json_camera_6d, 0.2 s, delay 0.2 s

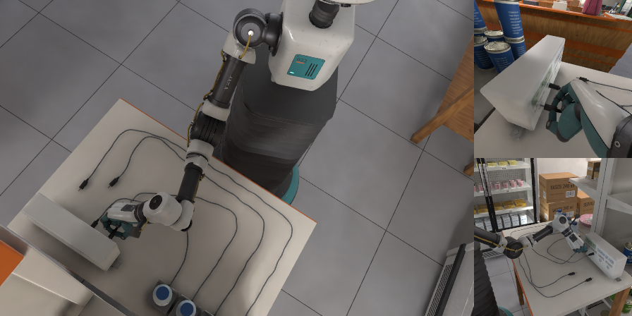R -368 225 1327, -39 70 59, -84 -54 8, 1, tips 16 34 106, 18 57 109, 7 45 63, -10 42 56, -22 41 51. Base. Camera 1399, 16 -38 -91
{"arm": {"position": [-0.368, 0.225, 1.327], "rotation": [-0.376, 0.465, -0.802, -0.840, -0.536, 0.083], "gripper": 0.001, "thumb": [0.016, 0.034, 0.106], "index": [0.018, 0.057, 0.109], "middle": [0.007, 0.045, 0.063], "ring": [-0.010, 0.042, 0.056], "little": [-0.022, 0.041, 0.051]}, "base": [0.000, 0.000, 0.000]}

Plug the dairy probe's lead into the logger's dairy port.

{"arm": {"position": [-0.372, 0.235, 1.320], "rotation": [-0.375, 0.464, -0.803, -0.841, -0.534, 0.083], "gripper": 0.000, "thumb": [0.021, 0.063, 0.086], "index": [0.025, 0.031, 0.087], "middle": [0.007, 0.045, 0.063], "ring": [-0.011, 0.042, 0.056], "little": [-0.022, 0.042, 0.051]}, "base": [0.000, 0.000, 0.000]}
